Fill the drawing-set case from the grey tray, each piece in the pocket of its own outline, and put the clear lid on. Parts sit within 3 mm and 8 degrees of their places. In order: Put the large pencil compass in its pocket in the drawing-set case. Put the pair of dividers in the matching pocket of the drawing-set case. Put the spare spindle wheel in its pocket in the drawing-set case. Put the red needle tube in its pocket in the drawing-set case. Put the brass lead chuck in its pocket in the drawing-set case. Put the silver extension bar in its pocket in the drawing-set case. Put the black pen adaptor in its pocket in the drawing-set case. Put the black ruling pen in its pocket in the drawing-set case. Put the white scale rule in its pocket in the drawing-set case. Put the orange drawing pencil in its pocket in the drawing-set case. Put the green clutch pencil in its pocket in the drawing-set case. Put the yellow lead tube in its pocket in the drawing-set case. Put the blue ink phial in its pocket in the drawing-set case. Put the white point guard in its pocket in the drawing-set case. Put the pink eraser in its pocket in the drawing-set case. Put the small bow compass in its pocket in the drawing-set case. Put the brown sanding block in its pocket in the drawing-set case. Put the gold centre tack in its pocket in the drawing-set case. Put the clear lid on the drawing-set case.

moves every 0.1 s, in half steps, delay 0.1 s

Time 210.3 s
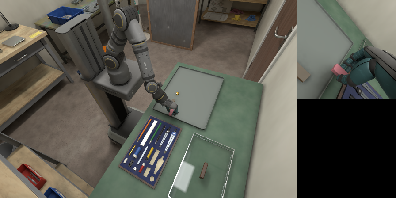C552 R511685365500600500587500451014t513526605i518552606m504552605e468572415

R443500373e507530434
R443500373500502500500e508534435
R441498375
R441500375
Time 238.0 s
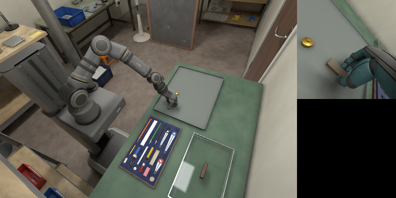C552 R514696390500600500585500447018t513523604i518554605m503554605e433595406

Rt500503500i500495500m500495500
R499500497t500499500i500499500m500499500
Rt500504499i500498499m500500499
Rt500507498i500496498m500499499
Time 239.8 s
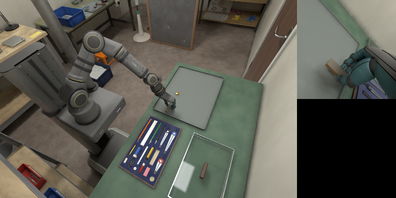C552 R510686377500600500585500447014t513524604i518551605m503552605e430585399

R454498369
R452498368
R452500368500498500500
R452500368
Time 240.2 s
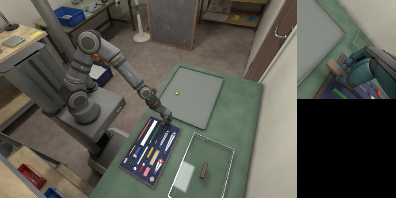C552 R502685355500600500585500447014t513524604i518551605m503552605e432579389

R453500370e516482419
R453498370
R453500370
R456510374
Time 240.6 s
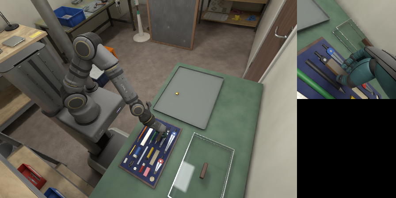C552 R494685333500600500585500448014t513524604i518551605m503552605e434576375

R459520383
R467530407
R476534436e535530468
R487526466
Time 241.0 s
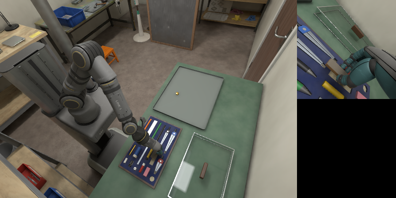C552 R487688313500600500585500448014t513524604i518551605m503552605e438577361

hold
hold
hold
hold
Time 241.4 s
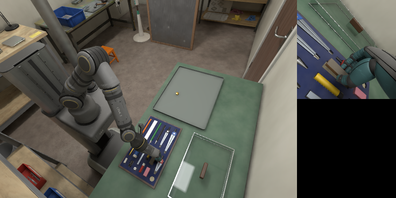C552 R485691309500600500585500448014t513524604i518551605m503552605e441580359

R500500500500498500500
hold
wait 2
R501502498500498500500
R500504500500496500500
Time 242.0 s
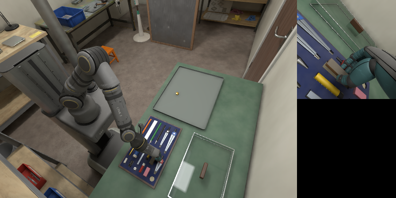C552 R485691309500600500586500449014t513524604i518551605m503552605e441580359

R500508500
R498508499
R499508497
Rt500505499i500497500m500498500
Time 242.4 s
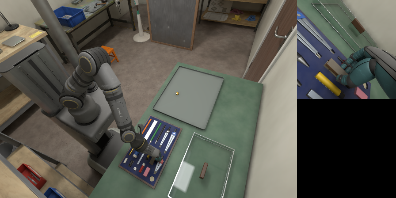C552 R485693309500600500587500450014t513524604i518551605m503552605e442581359

R501502498t500502500i500499500m500499500
Rt500499500i500501500m500501500
Rt500499500
Rt500498500i500502500m500502500
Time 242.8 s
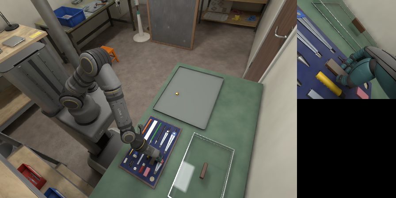C552 R485693309500600500587500450015t513524605i518552606m503552605e443581359

Rt500498500i500503500m500503500
Rt500497500i500503500m500504500
Rt500498500i500504500m500504500
Rt500499500
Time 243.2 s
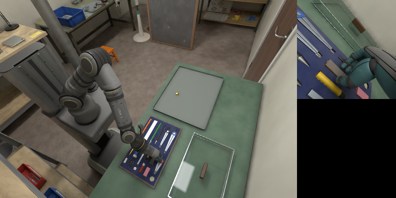C552 R485693309500600500587500450021t513521605i518555605m503555605e443581359

hold
hold
hold
R500490500
R499480502
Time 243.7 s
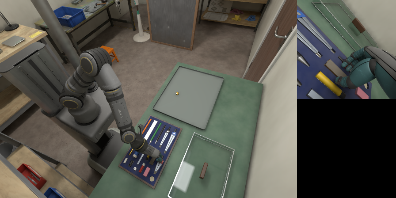C552 R485693309500600500587500450025t513520605i518558606m503558605e443581359

R504466512
R511462527t500499500i500502500m500502500
R524466558
R535476585
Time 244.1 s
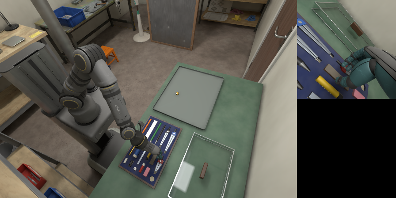C552 R486688312500600500587500450026t513520605i518559606m503559605e439578360

R545488610
R548496621
R550500626
R552500627
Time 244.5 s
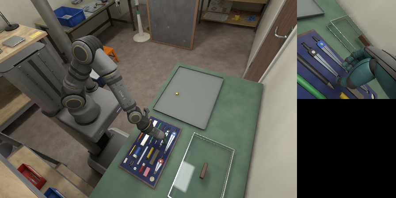C552 R494686330500600500587500450028t513519605i518560606m503560605e435575369

R552500627
R552498627
R550500626
R550500626
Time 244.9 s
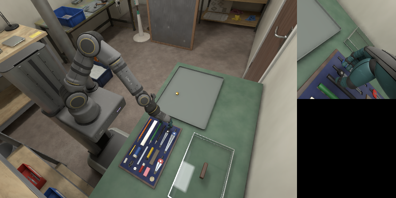C552 R502686352500600500587500450028t513519605i518560606m503560605e434578384

R552500627
R552498627
R550498626e498534548
R550500626
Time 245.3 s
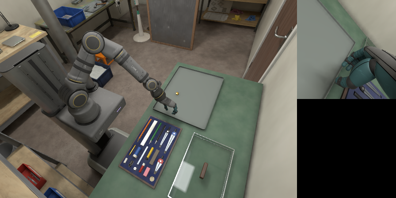C552 R511686374500600500587500450028t513519605i518560606m503560605e432584396

R551500625
R551500625
R550506620
R545514612
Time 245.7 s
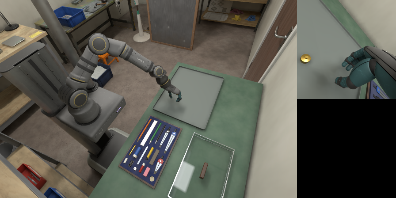C552 R520686396500600500587500450028t513519605i518560606m503560605e433591403

R535526587
R523532559
R513526530
hold
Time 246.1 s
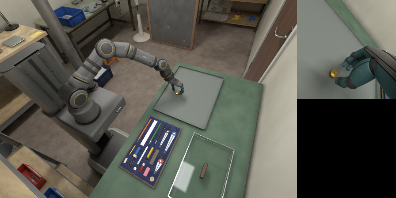C552 R526690410500600500587500450028t513519605i518560606m503560605e436600407

hold
hold
hold
R501502496
R502506494
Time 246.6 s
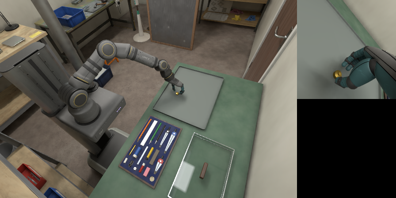C552 R526691411500600500587500450028t513519605i518560606m503560605e437602408

R502514494
R501520496
R499520497
R498516499
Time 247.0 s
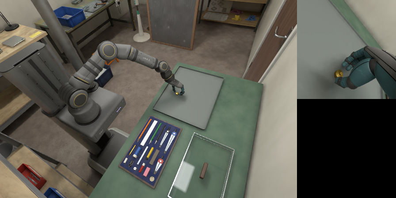C552 R526694411500600500587500450028t513519605i518560606m503560605e438604408

hold
hold
hold
Rt500504500i500496500m500497500
Rt500506500i500494500m500495500
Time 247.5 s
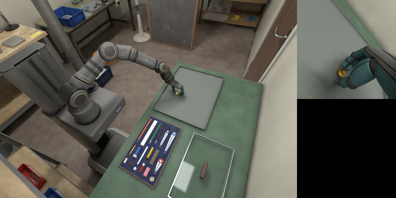C552 R526696411500600500587500450027t513519605i518559606m503560605e438605408

Rt500506500i500494500m500495500
Rt500505500i500494500m500495500
Rt500505500i500494500m500495500
Rt500500499i499499500m500495500
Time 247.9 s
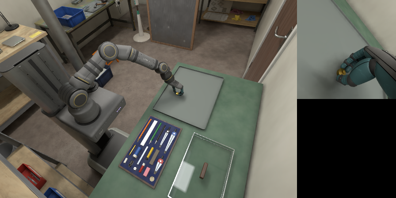C552 R526696411500600500587500450016t513525605i518553606m503553605e438605408

Rt500500499m500494500
Rt500505499i499495499m500499500
Rt501510498i500492498m501500499
Ri500494498
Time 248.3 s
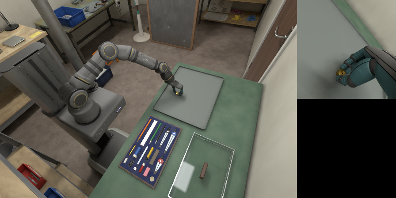C552 R526695411500600500587500450014t513524605i517552606m503550606e438605408

Rt500508498
Rm500498499
hold
hold
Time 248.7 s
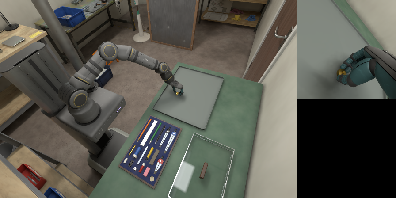C552 R526696411500600500587500450014t512526605i518552606m504552605e438605408

R501492498t501508498
R499482496
R497470484i500494498
R494460468t502508498
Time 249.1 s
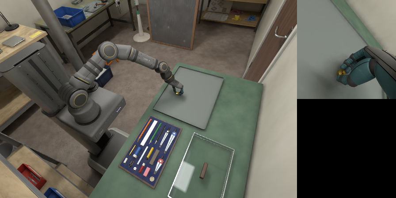C552 R526694411500600500587500450013t512526605i518552606m503551605e438604408

R488454434
R481452404t502509498i499494499
R476466379
R471482368i499493498
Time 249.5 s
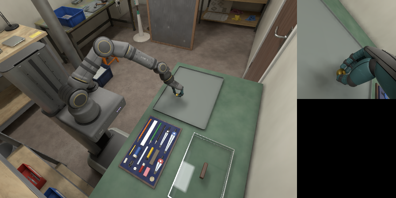C552 R524687399500600500587500450013t513526605i518552606m503551605e436596405

R468494363
R467498363
R467498363t500504499
R464500364t499497501i500502501
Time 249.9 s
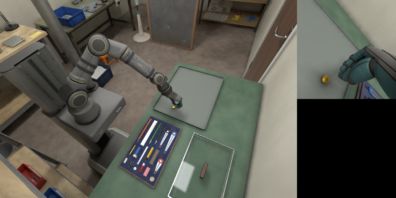C552 R520685380500600500587500450002t514533603i518545604m504550605e436588397

R469500385t499499502i500499502m500496501
R479500429t499500501i500498501
Rt499503500i500495500m500495500
R498498495t500504500
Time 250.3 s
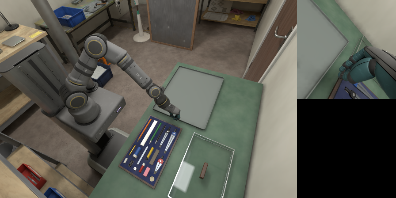C552 R514685359500600500587500450000t513533604i518545606m504546606e438583387

Rt500504499i500496499m500499499
Rt501507498i500494498m500498499
R499500502
R502500513t501499500i500502500m500504501
R504502531t500489500i501512501m500512501
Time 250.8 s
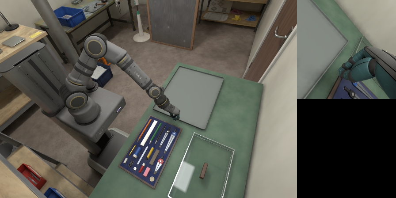C552 R514685359500600500587500450000t512535604i518542606m504543604e438583387

R509500558t500484500i500516500m500515500
R513500583i499514499m500512500
R513498598i499508499m500506500
R513506598
